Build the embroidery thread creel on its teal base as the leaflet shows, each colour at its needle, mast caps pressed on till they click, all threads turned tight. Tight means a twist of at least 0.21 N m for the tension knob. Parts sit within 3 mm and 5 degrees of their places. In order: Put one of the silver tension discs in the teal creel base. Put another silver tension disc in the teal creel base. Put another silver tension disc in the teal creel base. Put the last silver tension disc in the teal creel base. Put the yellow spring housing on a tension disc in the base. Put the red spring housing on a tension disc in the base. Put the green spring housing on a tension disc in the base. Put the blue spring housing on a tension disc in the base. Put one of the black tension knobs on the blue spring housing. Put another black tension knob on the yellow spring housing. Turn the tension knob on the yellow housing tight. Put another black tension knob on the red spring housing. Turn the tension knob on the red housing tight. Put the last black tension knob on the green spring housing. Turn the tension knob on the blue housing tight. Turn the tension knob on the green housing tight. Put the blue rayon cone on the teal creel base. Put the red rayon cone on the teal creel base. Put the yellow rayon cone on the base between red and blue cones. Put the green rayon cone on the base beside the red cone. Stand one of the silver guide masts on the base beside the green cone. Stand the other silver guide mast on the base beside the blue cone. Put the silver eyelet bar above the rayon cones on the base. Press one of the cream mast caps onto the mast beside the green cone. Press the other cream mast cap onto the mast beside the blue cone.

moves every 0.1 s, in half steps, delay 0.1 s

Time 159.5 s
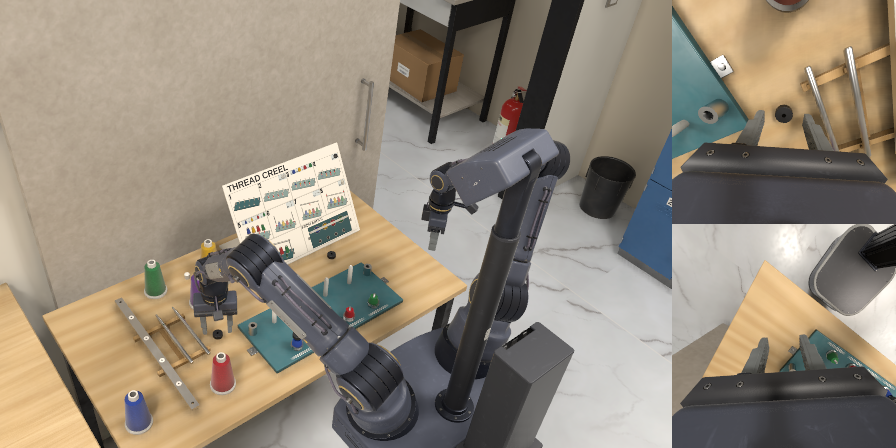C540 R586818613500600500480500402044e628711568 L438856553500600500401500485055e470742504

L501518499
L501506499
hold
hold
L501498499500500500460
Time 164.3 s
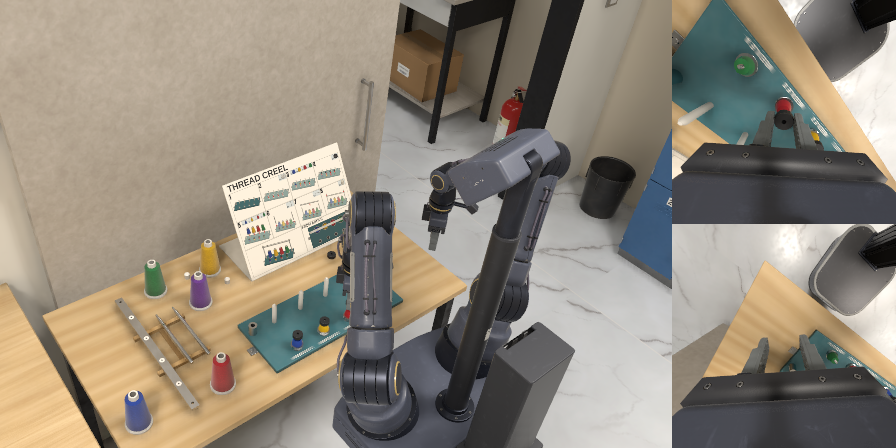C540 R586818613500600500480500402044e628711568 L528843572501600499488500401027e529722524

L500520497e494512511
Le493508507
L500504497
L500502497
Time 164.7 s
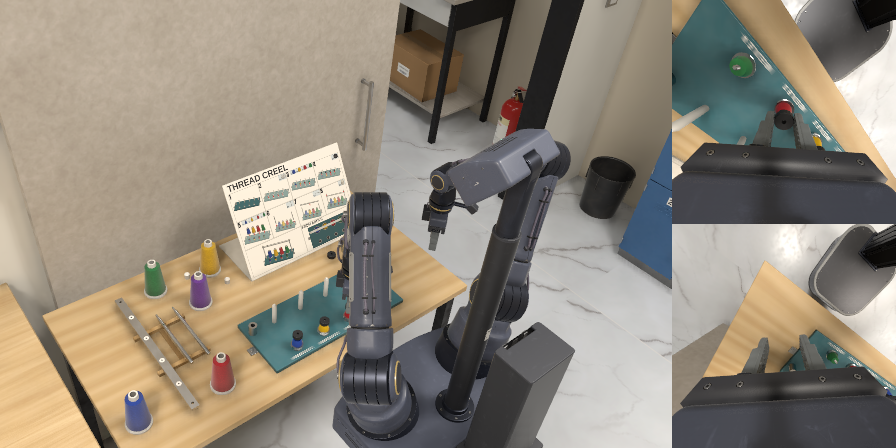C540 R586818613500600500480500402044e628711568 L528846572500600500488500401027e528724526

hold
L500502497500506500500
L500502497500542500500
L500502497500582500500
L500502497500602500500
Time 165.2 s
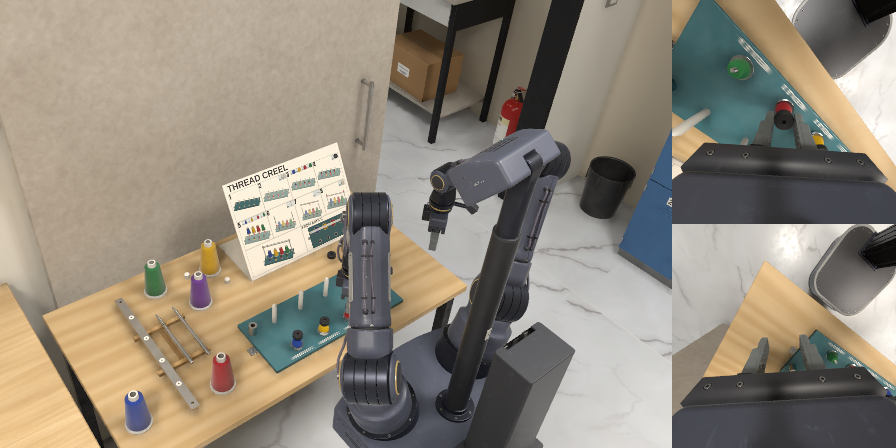C540 R586818613500600500480500402044e628711568 L528846572500600500476500403027e527724526

L500502497500606500500
L500502497500606500500
L500502497500608500500
L500502497500608500500
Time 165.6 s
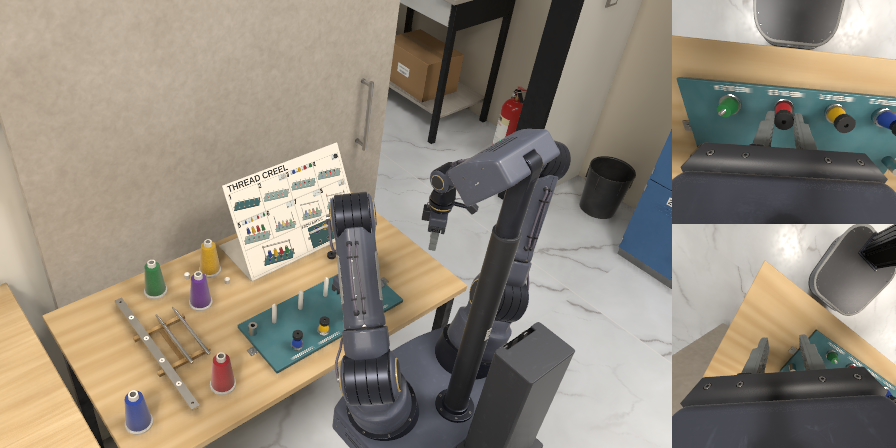C540 R586818613500600500480500402044e628711568 L528846572500600500416500445027e518725525

L500502497500606500500
L500502497500606500500
L500500497500608500500
L500500497500606500500
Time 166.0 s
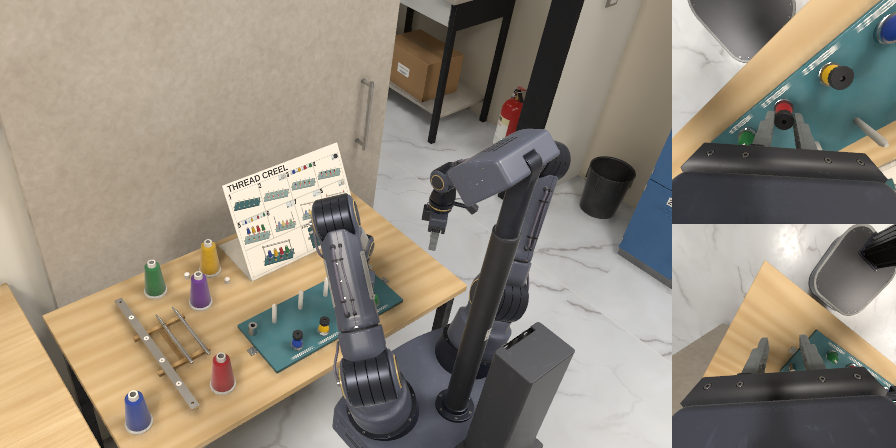C540 R586818613500600500480500402044e628711568 L528846572500600500402500520027e509728525

L500500497500606500500
L500500497500606500500
L500500497500608500500
L500500497500606500500
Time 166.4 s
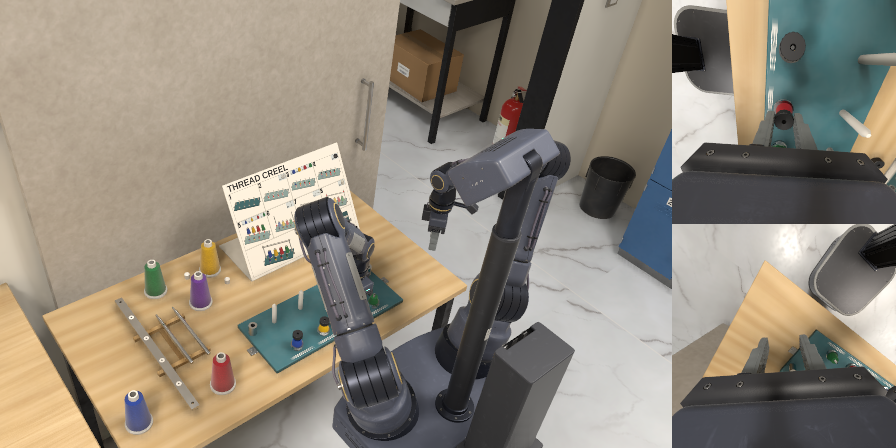C540 R586818613500600500480500402044e628711568 L528846572500600500444500583027e501731524

L500500497500606500500
L500500497500604500500
L500500497500604500500
L500500497500606500500e465530499
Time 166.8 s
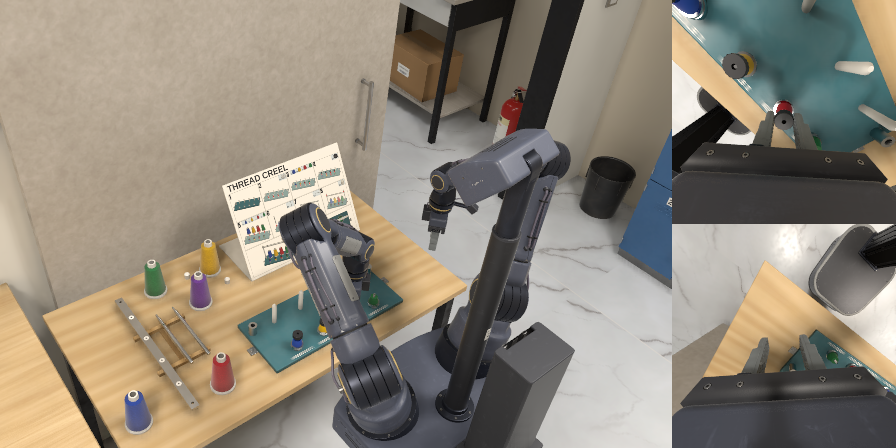C540 R586818613500600500480500402044e628711568 L528846572500600500519500598027e494736524

L500500497500606500500
L500500497500606500500
L500500497500606500500
L500500497500602500500
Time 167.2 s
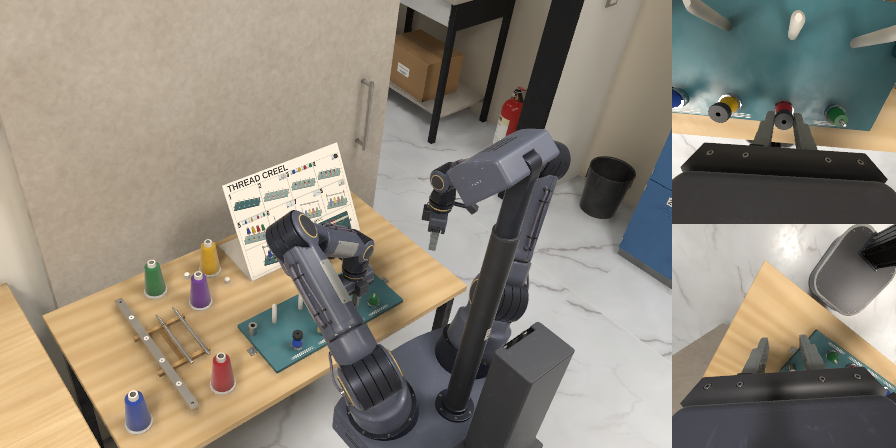C540 R586818613500600500480500402044e628711568 L528846572500600500588500548027e486743523

L500500497500604500500
L500500497500606500500
L500498497500596500500
L500498497500562500500e484520499
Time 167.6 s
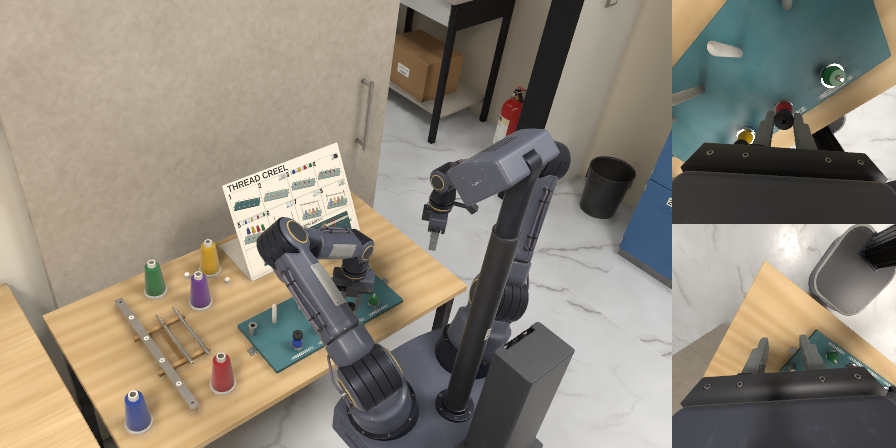C540 R586818613500600500480500402044e628711568 L528846572500600500599500483027e483746523

L500498497500522500500
hold
hold
L500498497500500500510
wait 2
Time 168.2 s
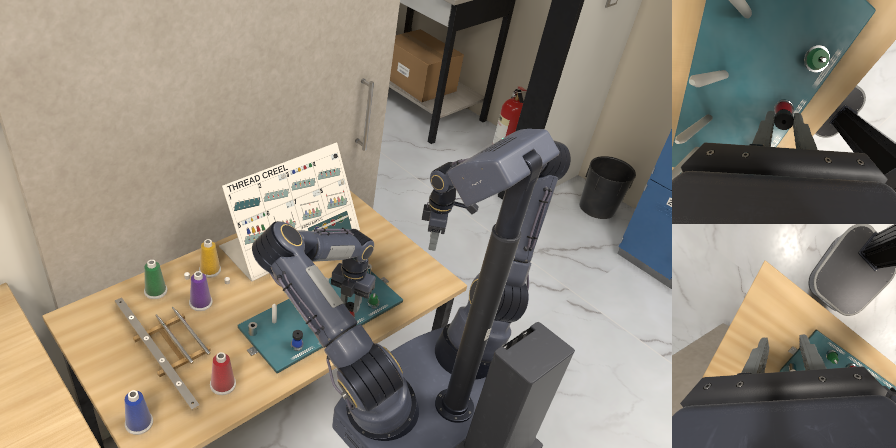C540 R586818613500600500480500402044e628711568 L528846572500600500590500456027e481749523

hold
hold
hold
L499500499500494500500
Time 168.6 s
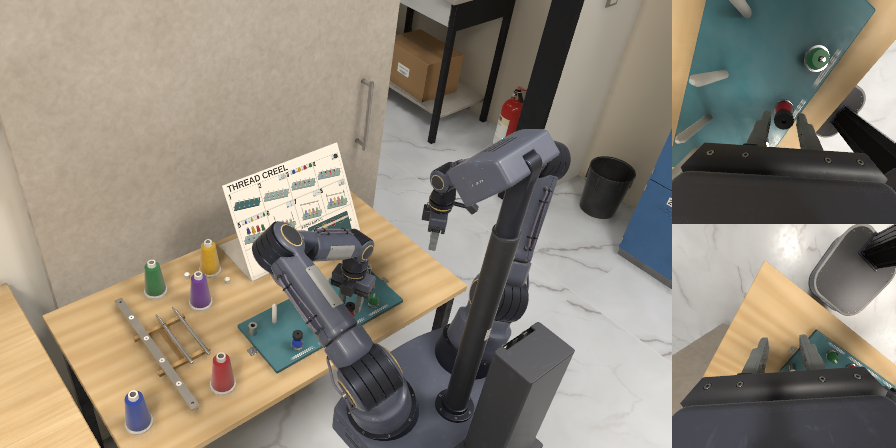C540 R586818613500600500480500402044e628711568 L528846572500600500590500456037e481749523

L500500497500458500500
L500500497500418500500
L500498497501400501500
L501498499500400500500
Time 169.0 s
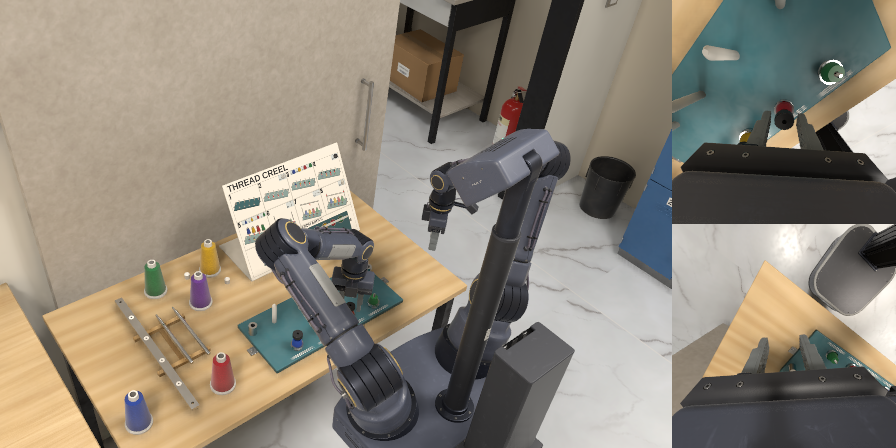C540 R586818613500600500480500402044e628711568 L528847572500600500600500495037e482747523

L500498497500396500500
L499498499500396500500
L500498497500396500500e520482503
L500498497500396500500
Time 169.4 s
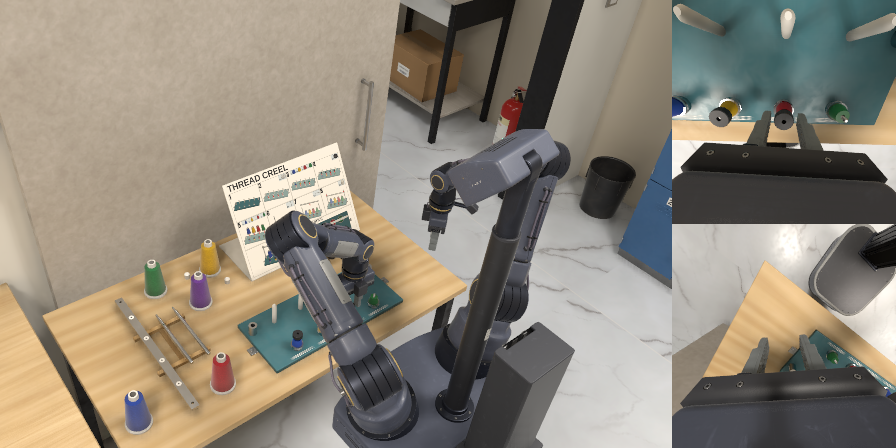C540 R586818613500600500480500402044e628711568 L528846572500600500576500566037e488741524

L500498497500396500500
L500498497500398500500
L500500497500398500500
L499500499500398500500
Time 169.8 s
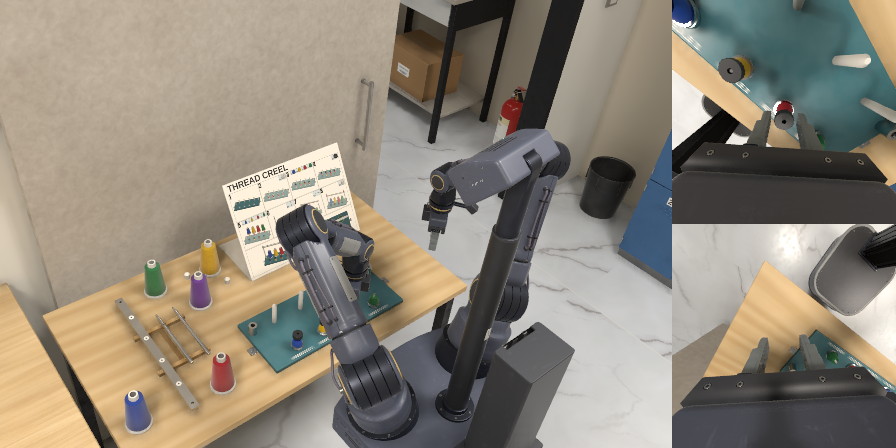C540 R586818613500600500480500402044e628711568 L528846572500600500508500600037e493736524

L500498497500400500500
L500498497500400500500
L500498497500396500500
L500498497500396500500
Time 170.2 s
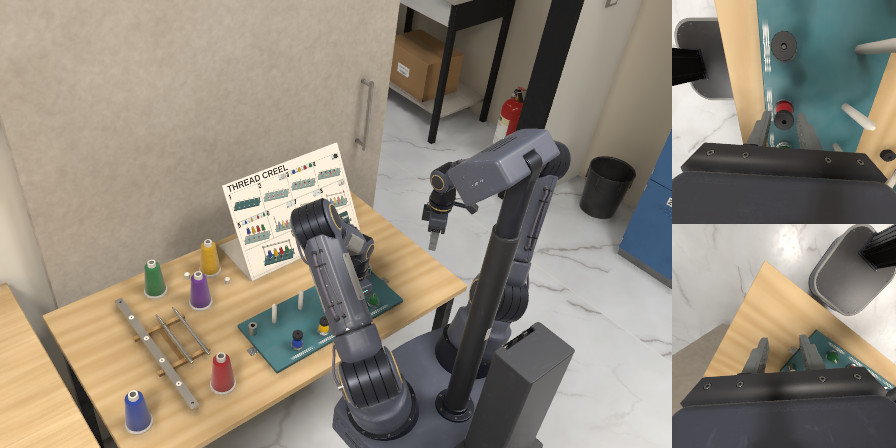C540 R586818613500600500480500402044e628711568 L528846572500600500430500572037e502731524

L500498497500398500500
L500498497500400500500
L500498497500396500500
L500498497500398500500
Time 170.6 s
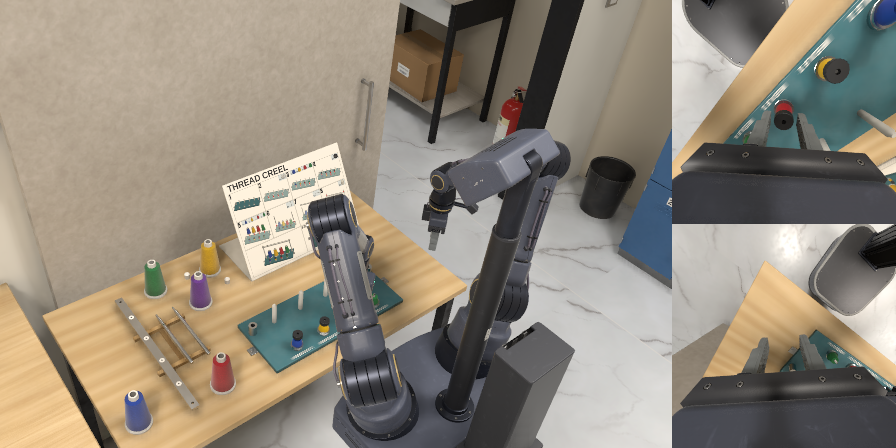C540 R586818613500600500480500402044e628711568 L528846572500600500401500513037e509728525

L500500497500396500500
L499500499500396500500
L500498497500396500500e534494503
L500498497500398500500
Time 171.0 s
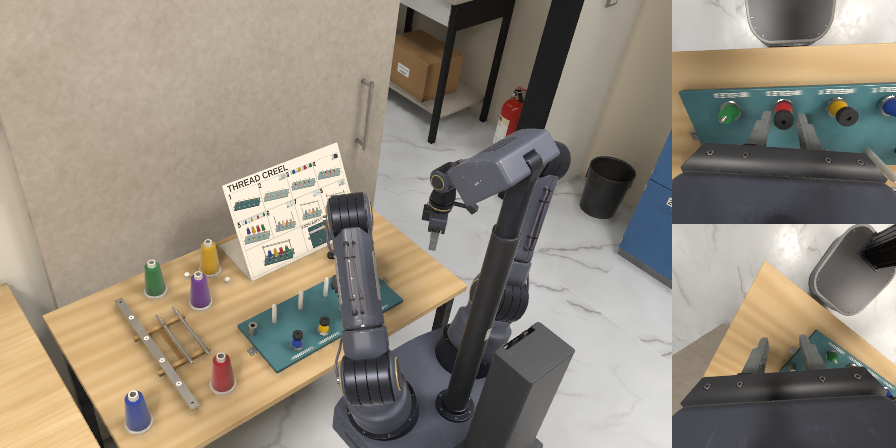C540 R586818613500600500480500402044e628711568 L528846572500600500420500440037e518726525

L500500497500398500500
L501500499500398500500
L500498497500396500500
L499498499500404500500
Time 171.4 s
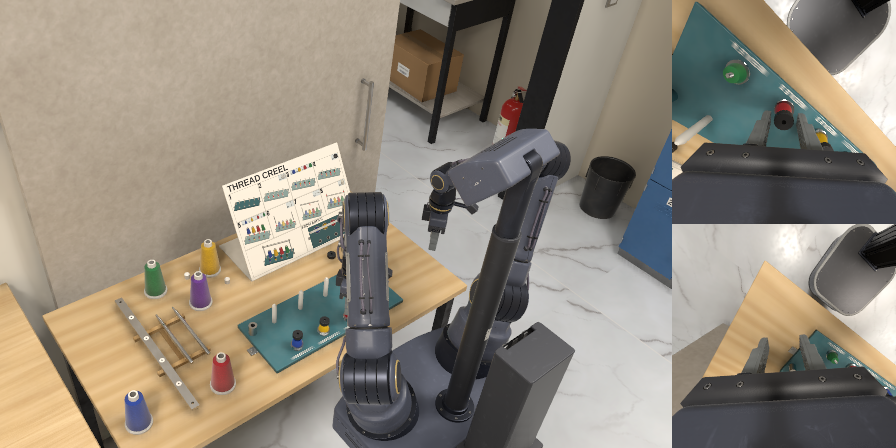C540 R586818613500600500480500402044e628711568 L528847572500600499483499401037e526725526

L499498499501440501500
L500498497501480501500
hold
L500500497500500500475
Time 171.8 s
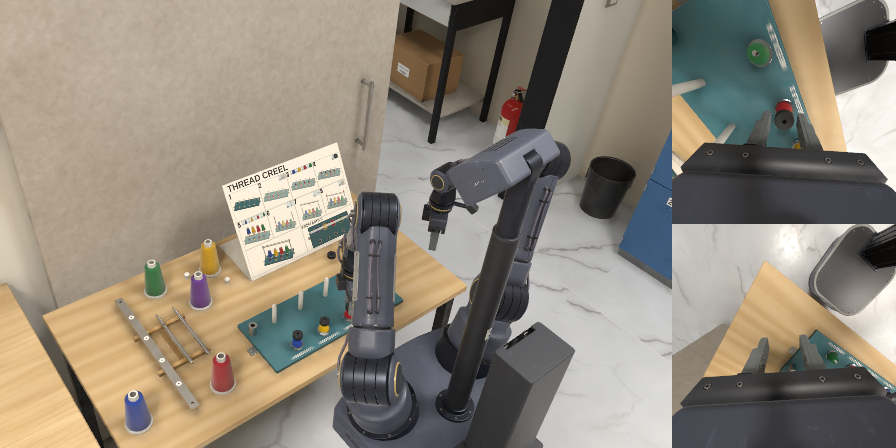C540 R586818613500600500480500402044e628711568 L528846572500600500520500402037e532724526

hold
hold
L500498497
L500498497501508499500
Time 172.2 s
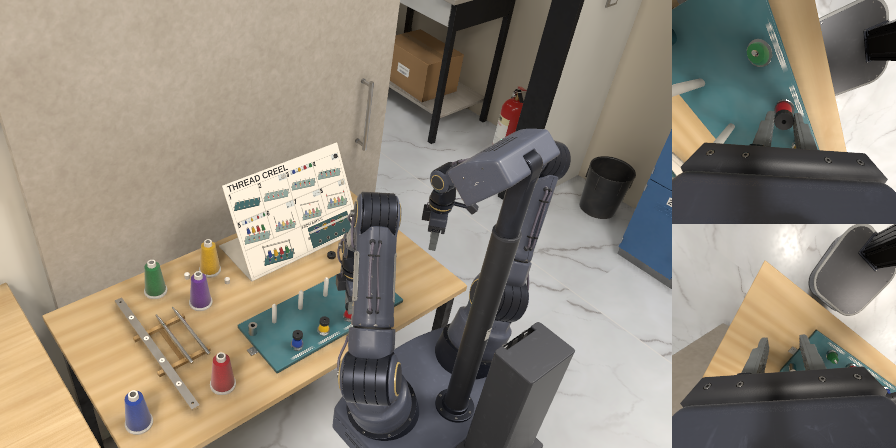C540 R586818613500600500480500402044e628711568 L528847572500600500520500402027e532725526

L500498497501544499500
L500498497500582500500
L500498497500598500500
L500498497500600500500
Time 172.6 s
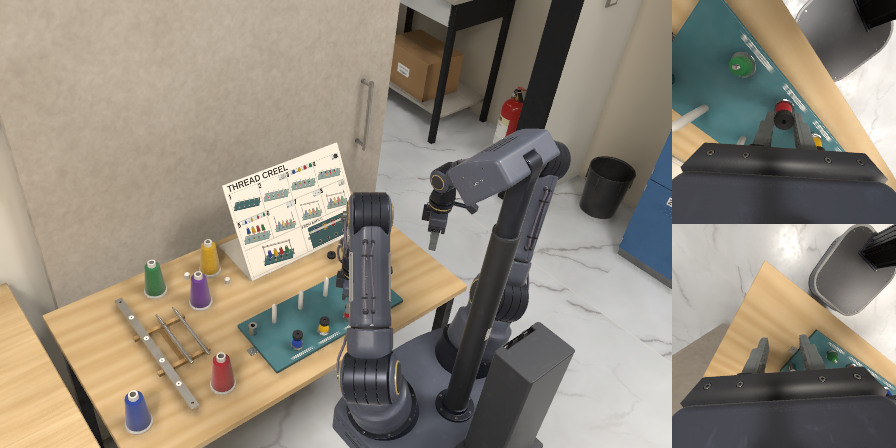C540 R586818613500600500480500402044e628711568 L528847572500600500480500402026e528724526

L500498497500604500500
L500498497500604500500
L500498497500604500500
L500498497500602500500
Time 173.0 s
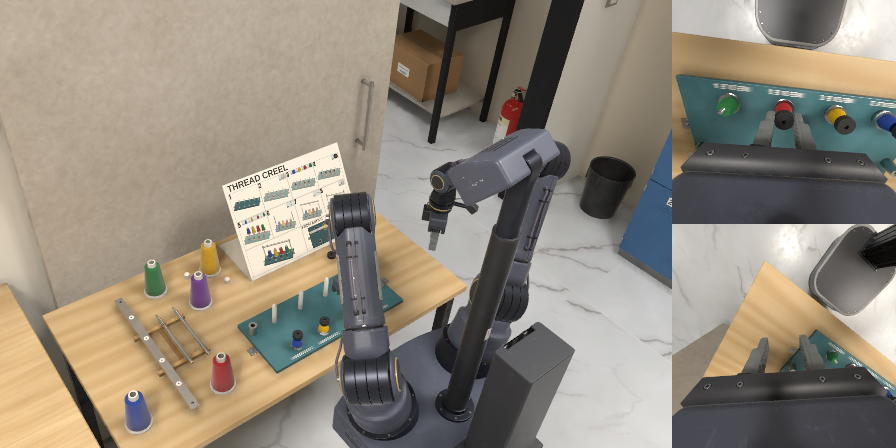C540 R586818613500600500480500402044e628711568 L528847572500600500418500443026e519725525

L500498497500604500500
L500498497500602500500
L500498497500602500500
L500498497500604500500
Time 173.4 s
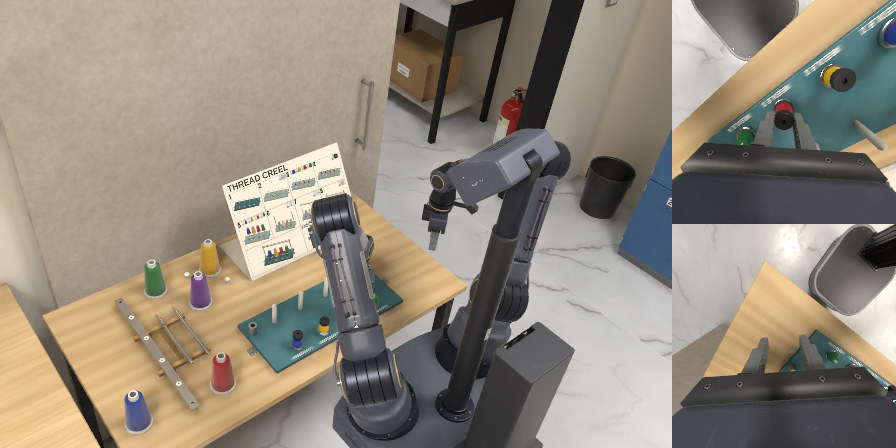C540 R586818613500600500480500402044e628711568 L528847572500600500401500516026e510728525

L500498497500602500500
L500498497500602500500
L500498497500604500500
L500498497500602500500e458524498
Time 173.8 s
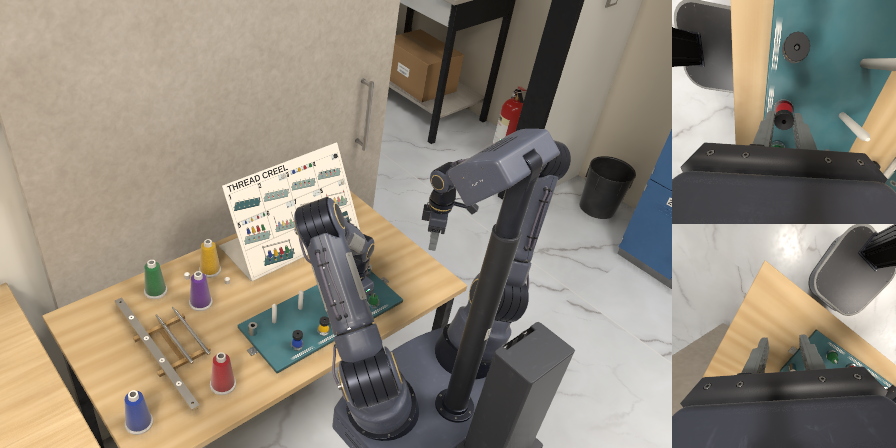C540 R586818613500600500480500402044e628711568 L528847572500600500440500580026e502731525

L500498497500604500500
L500498497500604500500
L500498497500602500500
L500498497500602500500
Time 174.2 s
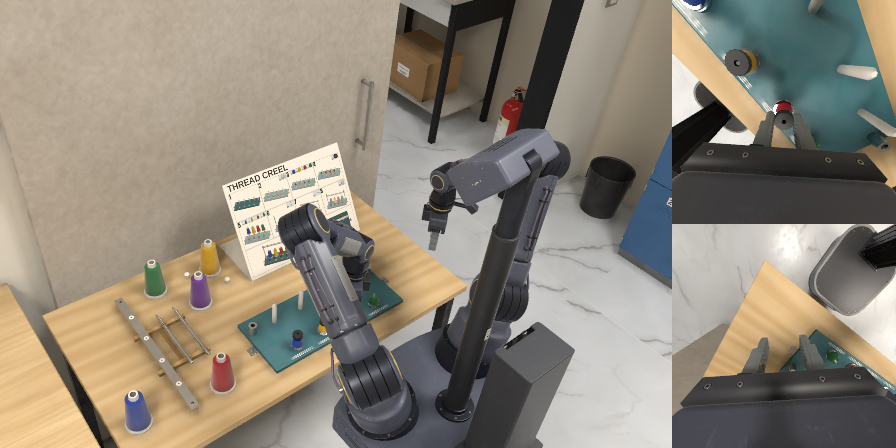C540 R586818613500600500480500402044e628711568 L528847572500600500513500599026e494736524

L500498497500602500500
L500498497500604500500
L500498497499604501500
L500498497500604500500
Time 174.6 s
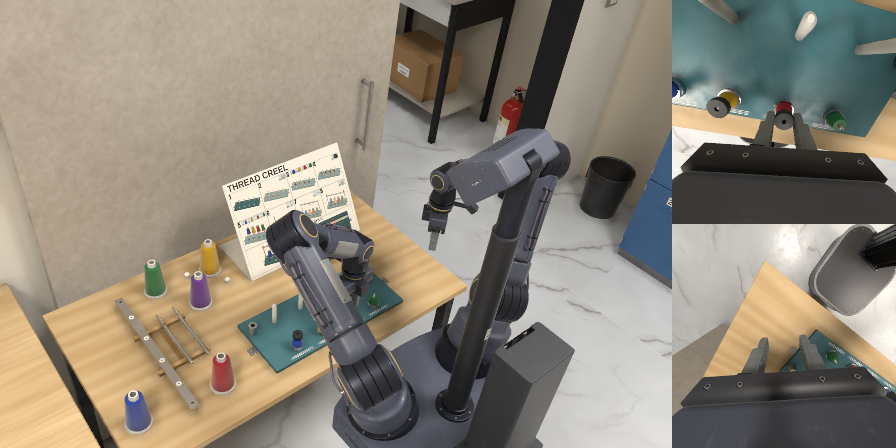C540 R586818613500600500480500402044e628711568 L528847572500600500578500563026e488741524

L500498497500602500500
L500498497500602500500
L500498497500604500500e476530499
L500498497501596501500
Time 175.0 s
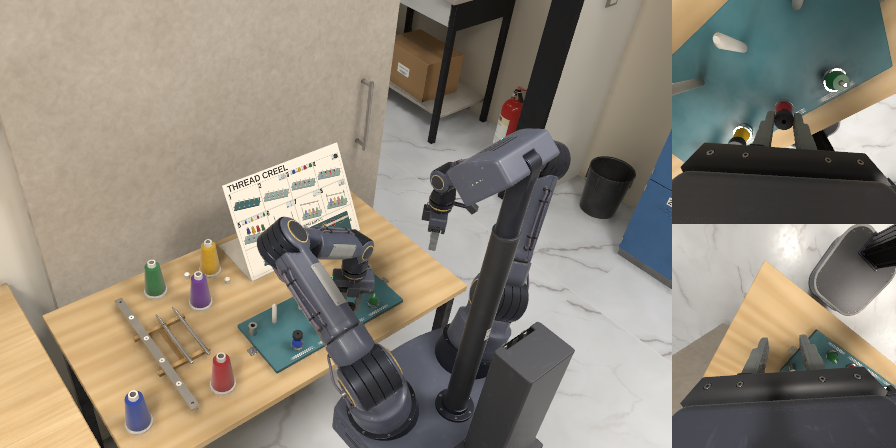C540 R586818613500600500480500402044e628711568 L528847572500600500600500491026e483746523

L500498497500560500500
L500498497500524500500
hold
hold
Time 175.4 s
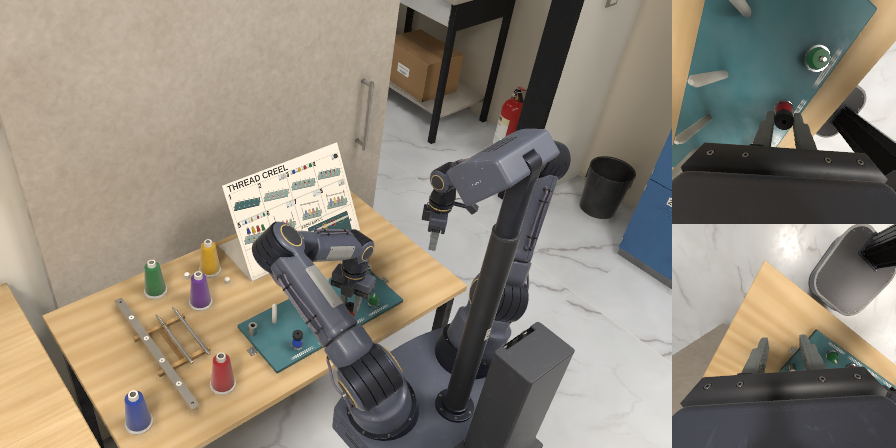C540 R586818613500600500480500402044e628711568 L528847572500600500590500456026e481749523

L500498497500498500511
hold
hold
hold
hold
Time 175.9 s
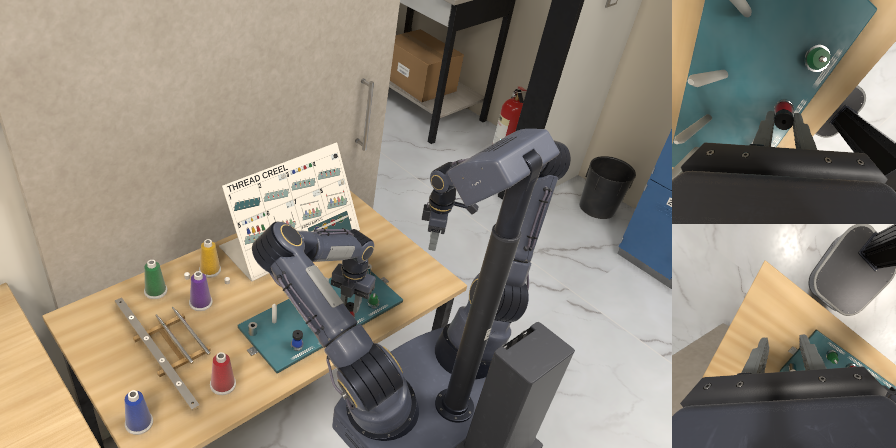C540 R586818613500600500480500402044e628711568 L528847572500600500590500457026e481749523

hold
L499498499500494500500
L499498499500458500500
L501498499500418500500
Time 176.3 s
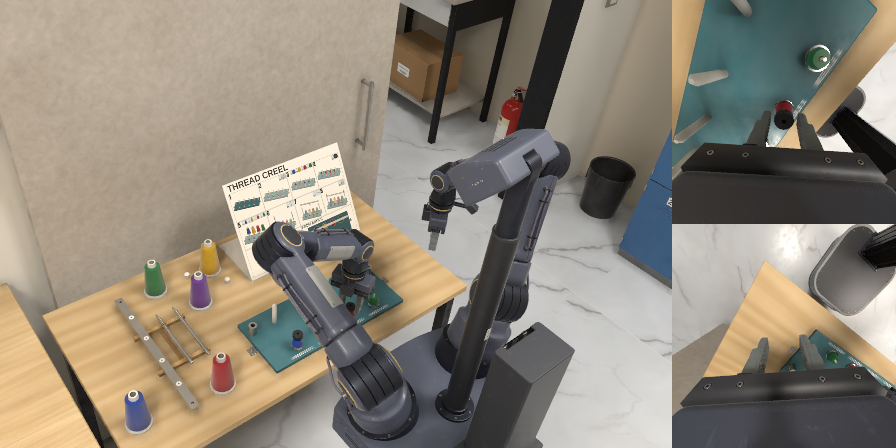C540 R586818613500600500480500402044e628711568 L528847572500600500591500458037e481749523

L501498499501402501500
L500498497501398501500
L500500497500398500500e516482501
L500498497500398500500
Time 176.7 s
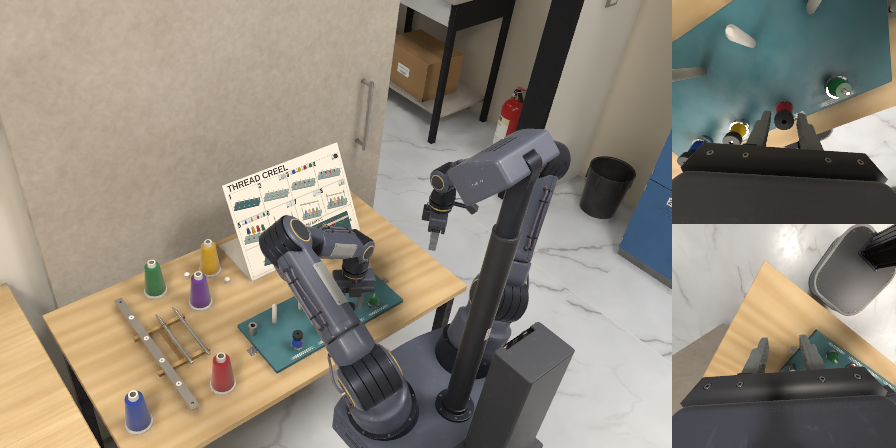C540 R586818613500600500480500402044e628711568 L528847572500600500597500523037e485744524

L500498497500398500500
L500498497500396500500
L500498497500396500500
L499498499500398500500
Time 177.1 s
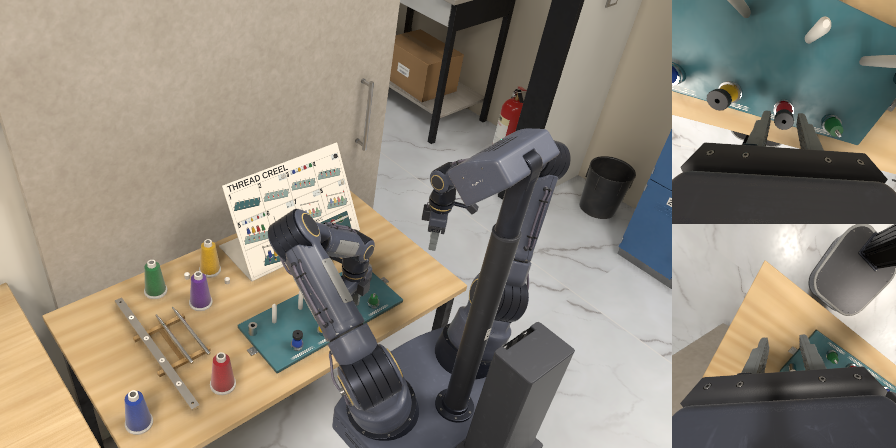C540 R586818613500600500480500402044e628711568 L528847572500600500553500585037e490739524

L499500499500398500500
L500498497501398501500
L500498497501398501500
L500498497500398500500
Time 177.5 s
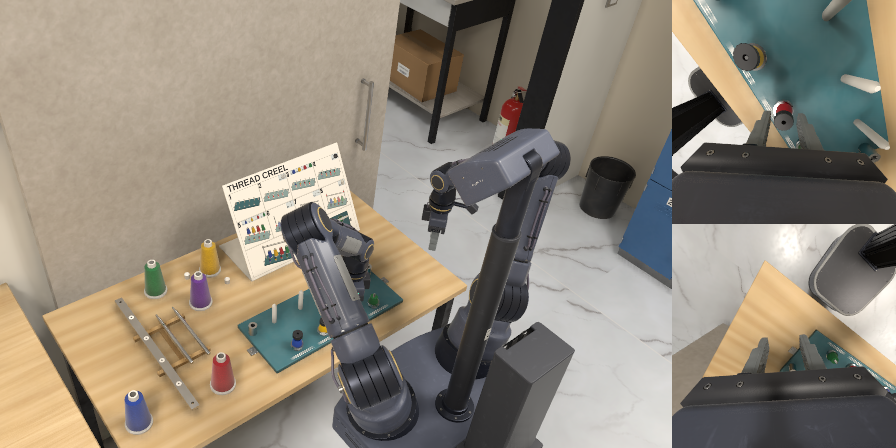C540 R586818613500600500480500402044e628711568 L528847572500600500480500598037e497734524

L500498497500396500500
L500498497500398500500
L500500497500398500500e528488503
L500500497500396500500
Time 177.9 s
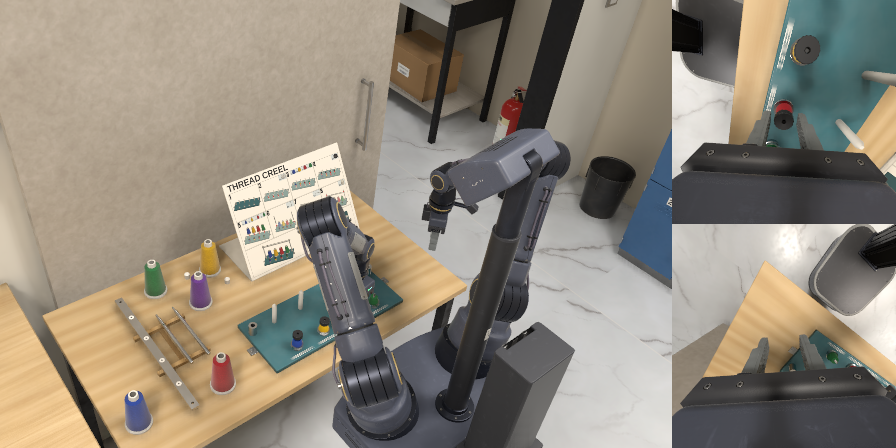C540 R586818613500600500480500402044e628711568 L528847572500600500418500557037e504730525

L500498497500398500500
L500498497500398500500
L500498497500398500500
L500498497500396500500
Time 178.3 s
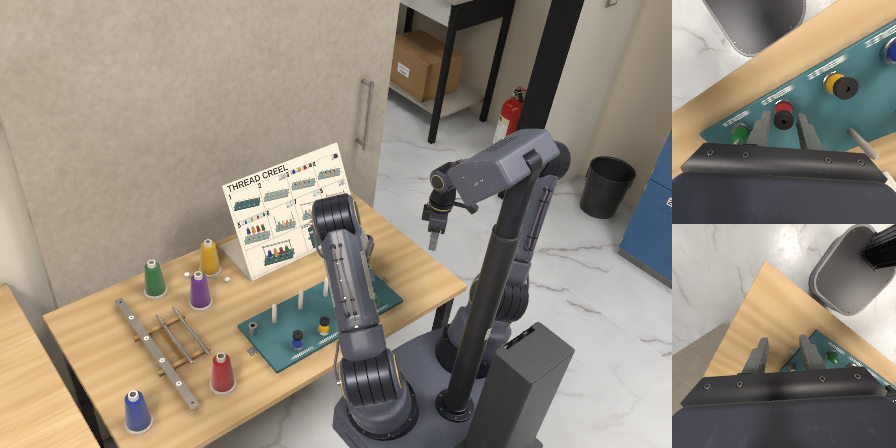C540 R586818613500600500480500402044e628711568 L528847572500600499401500484037e512727525

L500498500500396500500
L499500499501398501500
L500500497501398501500
L500498497500398500500
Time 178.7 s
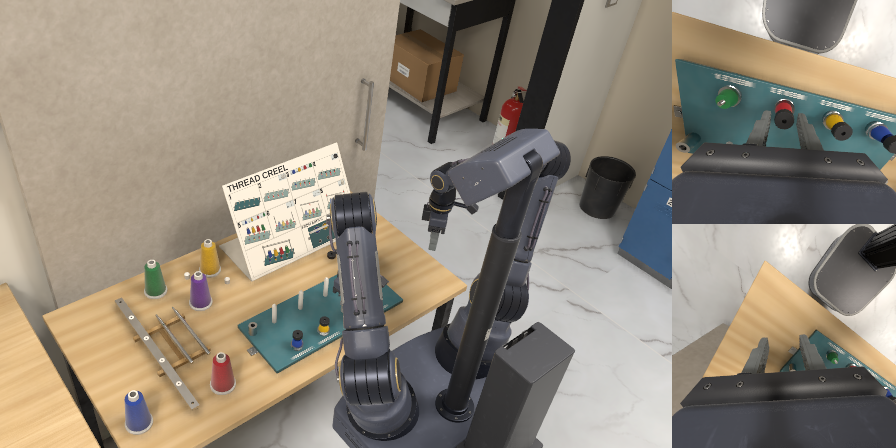C540 R586818613500600500480500402044e628711568 L528847572500600499440499420037e521725526

L500498497501398499500
L500498497500404500500
L500498497500438500500
hold
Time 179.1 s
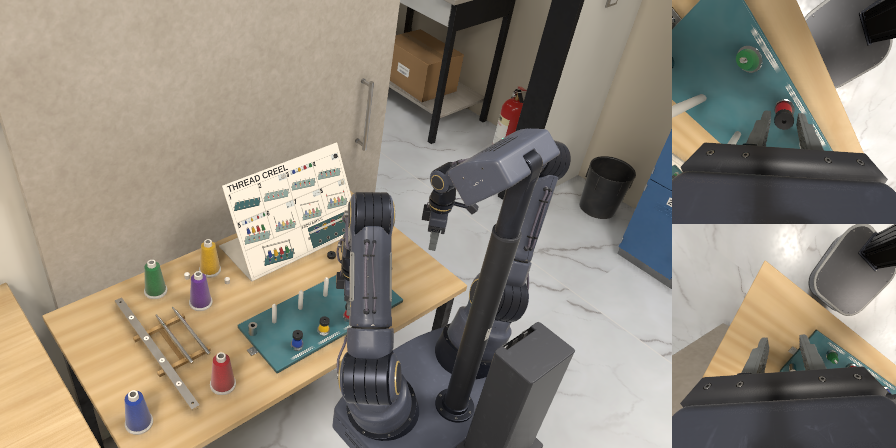C540 R586818613500600500480500402044e628711568 L528847572500600500510500401037e530725526

hold
L499500496500502500475
hold
hold
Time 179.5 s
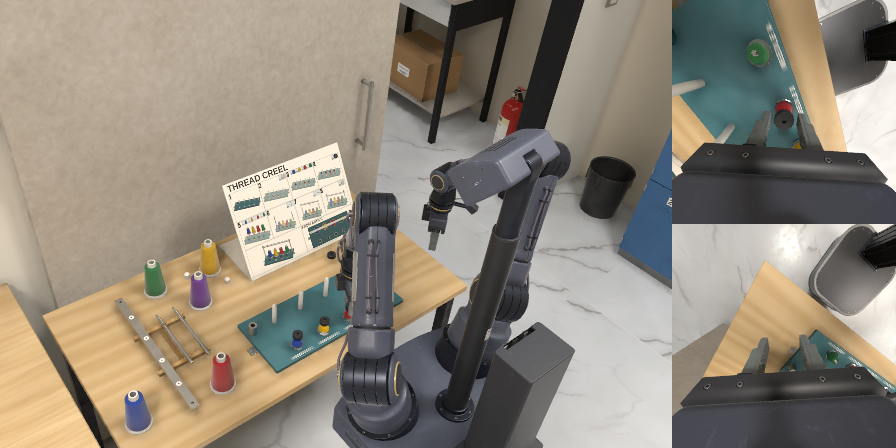C540 R586818613500600500480500402044e628711568 L528847572500600500520500402037e531725526

hold
hold
hold
L500498497500506500500
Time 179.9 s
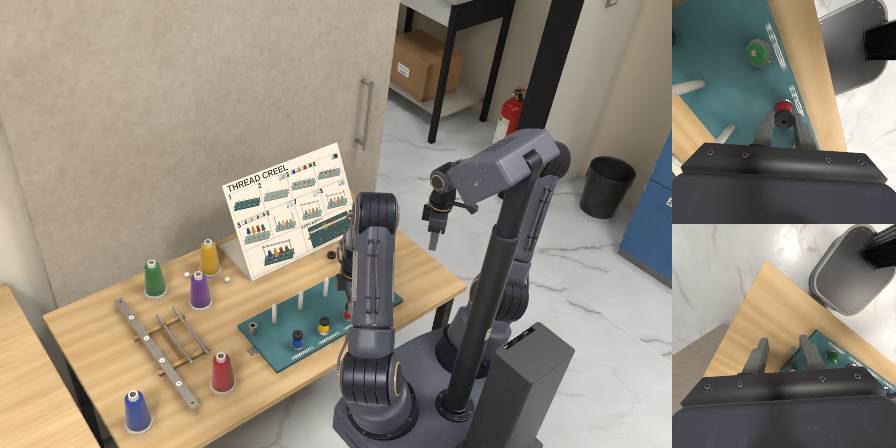C540 R586818613500600500480500402044e628711568 L528847572500600500519500402027e531725526

L500498497500542500500
L500498497500580500500
L500498497500600500500
L500498497500604500500
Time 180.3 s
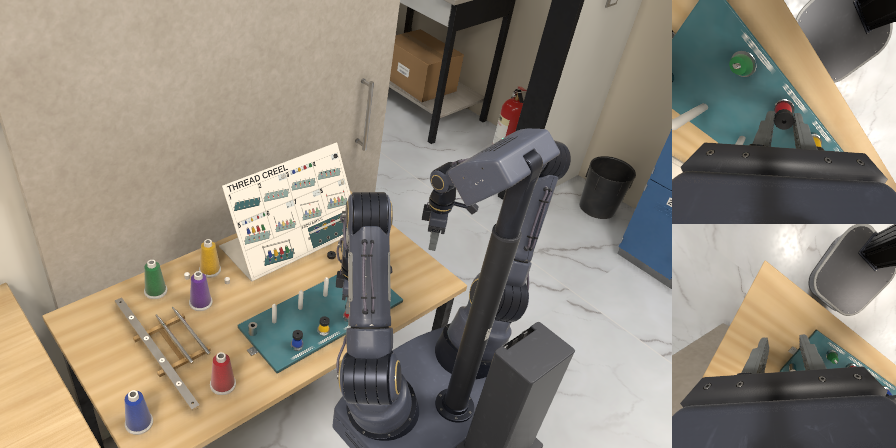C540 R586818613500600500480500402044e628711568 L528847572500600499480499402027e528725526

L500498497500604500500e449508498
L500498497500604500500
L500498497501602499500
L500498497500604500500
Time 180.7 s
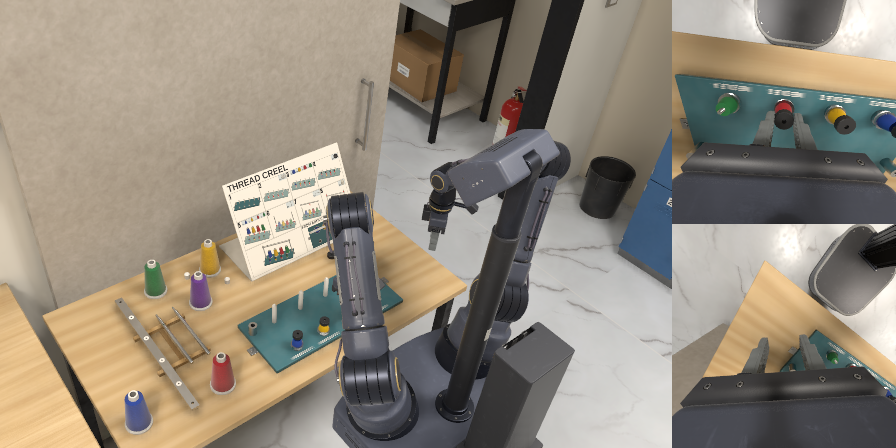C540 R586818613500600500480500402044e628711568 L528847572500600500417499444027e518726525

L500498497500602500500
L500498497499602499500
L500498497499602499500
L500498497500604500500
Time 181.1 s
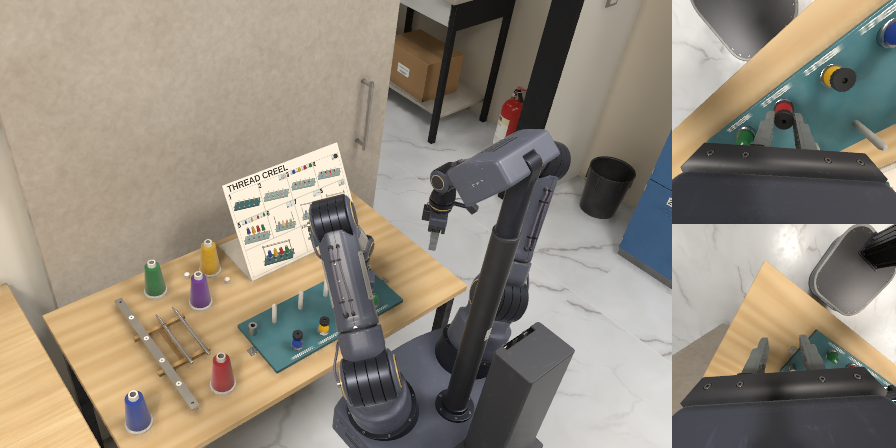C540 R586818613500600500480500402044e628711568 L528847572500600500401500516027e509728525

L500498497500604500500
L500498497500602500500
L499498496500604500500
L499498496500604500500
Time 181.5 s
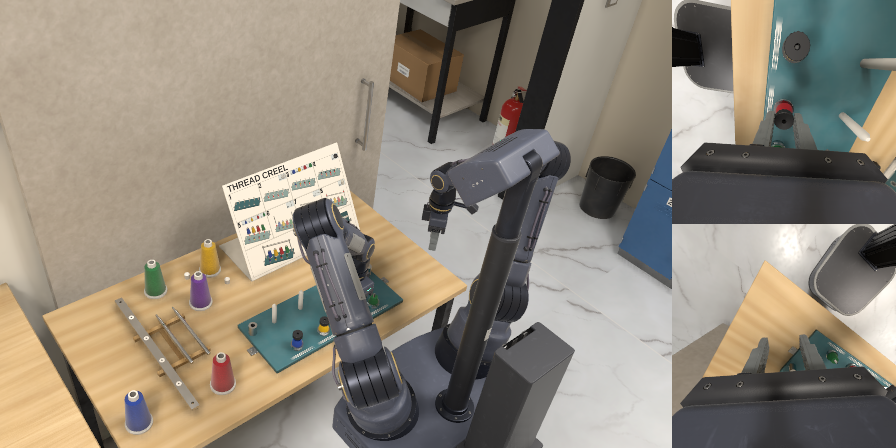C540 R586818613500600500480500402044e628711568 L528847572499600500448500585026e500733525

L500498497500604500500
L499498499500602500500
L499498499500600500500
L499498499500602500500
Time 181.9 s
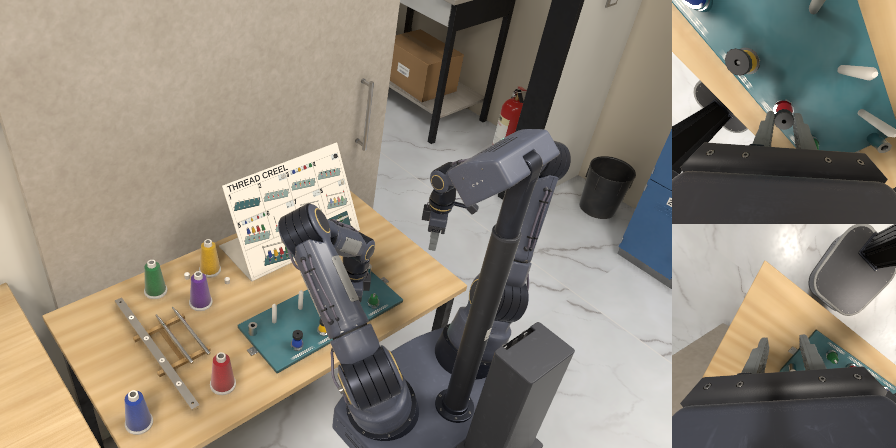C540 R586818613500600500480500402044e628711568 L528847572499600500512500599026e494736524

L499498499500604500500
L499498499500604500500
L499498499500602500500e467530499
L499498499500602500500
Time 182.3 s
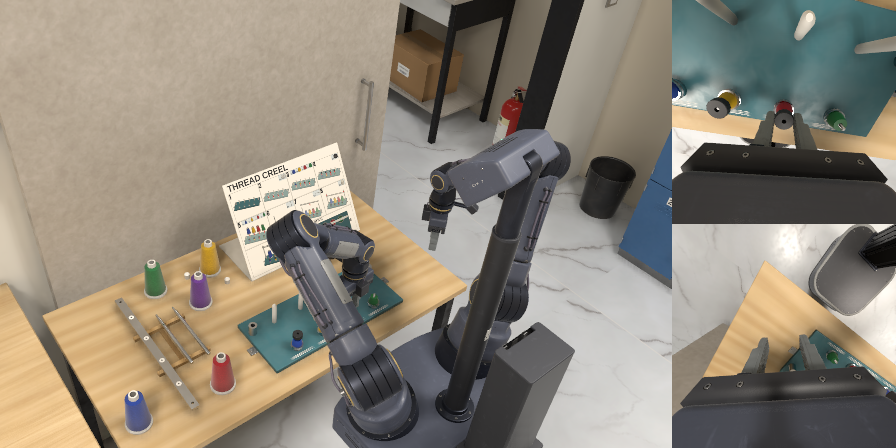C540 R586818613500600500480500402044e628711568 L528847572500600501577500563026e488741524

L499498499500606500500
L499498499500602500500
L499498499500600500500
L499498499500594500500
